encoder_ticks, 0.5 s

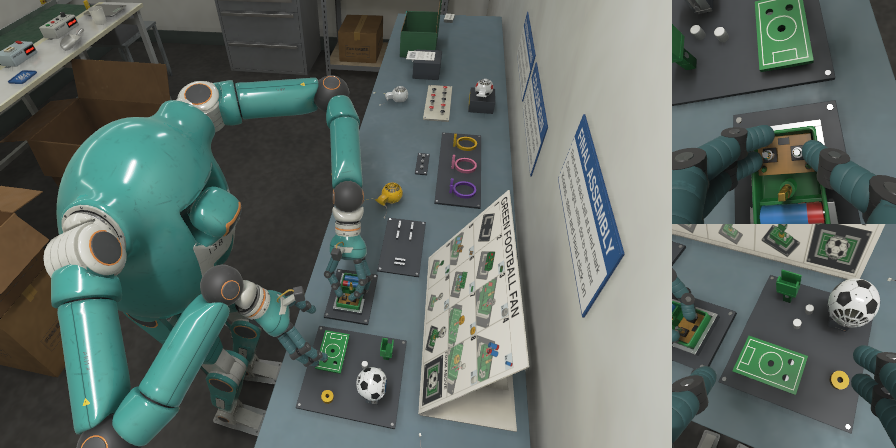R joints 38 60 -21 142 -130 90 -47, 422 -197 138, 57 20 -80, 38 -92 4, 102, tips 0 -60 146, 12 59 147, -12 59 147. L joints 92 47 -91 103 -90 38 -118, 454 -29 52, 8 -54 -84, -97 14 -18, 24, tips 0 22 146, 12 -15 146, -12 -24 147. Torso joints 470. Base. Camera 618 -634 936, -20 67 -72, 97 23 -6
2481,2731,1806,3658,565,3067,1512,102,0,-60,146,12,59,147,-12,59,147,3095,2579,1017,3215,1029,2479,700,24,0,22,146,12,-15,146,-12,-24,147,470,0,0,2048

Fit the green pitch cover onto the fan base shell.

2586,2606,1541,3570,307,3153,1747,105,0,-61,146,12,60,147,-12,60,147,3105,2594,1028,3225,1050,2494,693,39,0,29,145,12,-25,147,-12,-26,147,470,0,0,2048
